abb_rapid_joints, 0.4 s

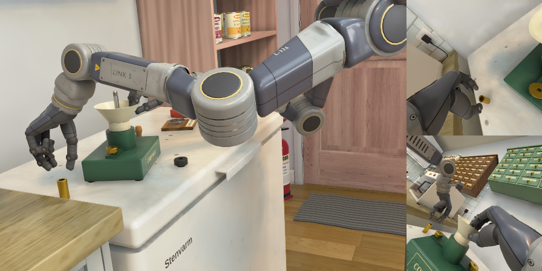R joints 33 25 -59 102 18 -22 5, 583 2 1000, 70 43 -57, 48 30 82, 3, tips 15 38 125, 24 56 126, 6 55 126, -10 40 66, -22 39 60. L joints 30 73 -64 58 54 -65 12, 695 205 930, 0 0 -100, -98 19 0, 32, tips 15 -23 124, 24 -70 125, 6 -70 125, -10 -40 66, -22 -39 59. Torso joints 543. Base. Camera 240 1001 1208, 18 -95 -27, -98 -16 -8
T_ROB_R: MoveAbsJ [32.6,24.9,-58.6,102.2,18.0,-21.6,4.5], vmax, fine, tool0;
T_ROB_R: g_MoveTo 2.6;
T_ROB_R: Set_thumb [15.1,37.9,125.2];
T_ROB_R: Set_index [23.7,56.0,125.8];
T_ROB_R: Set_middle [6.4,55.0,126.2];
T_ROB_R: Set_ring [-9.7,39.8,66.1];
T_ROB_R: Set_little [-21.6,39.1,59.6];
T_ROB_L: MoveAbsJ [29.5,73.2,-64.3,58.3,54.2,-65.2,12.2], vmax, fine, tool0;
T_ROB_L: g_MoveTo 32.2;
T_ROB_L: Set_thumb [14.6,-23.2,124.1];
T_ROB_L: Set_index [23.6,-70.3,125.1];
T_ROB_L: Set_middle [5.8,-70.4,125.0];
T_ROB_L: Set_ring [-10.0,-40.0,66.1];
T_ROB_L: Set_little [-21.5,-39.0,59.4];
Set_torso [543.4];
Set_base [0.0,0.0,0.0];

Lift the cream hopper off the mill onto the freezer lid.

T_ROB_R: MoveAbsJ [32.0,25.2,-58.0,102.4,17.8,-22.2,4.9], vmax, fine, tool0;
T_ROB_R: g_MoveTo 0.0;
T_ROB_R: Set_thumb [16.1,50.9,120.0];
T_ROB_R: Set_index [21.7,45.7,122.6];
T_ROB_R: Set_middle [5.5,49.7,122.2];
T_ROB_R: Set_ring [-9.7,39.8,63.1];
T_ROB_R: Set_little [-20.4,39.1,56.3];
T_ROB_L: g_MoveTo 35.9;
T_ROB_L: Set_thumb [14.6,-20.2,124.1];
T_ROB_L: Set_index [23.6,-73.3,125.1];
T_ROB_L: Set_middle [5.8,-73.4,125.0];
T_ROB_L: Set_ring [-10.1,-40.1,65.3];
T_ROB_L: Set_little [-20.8,-39.1,59.0];
Set_base [-0.1,0.0,0.0];
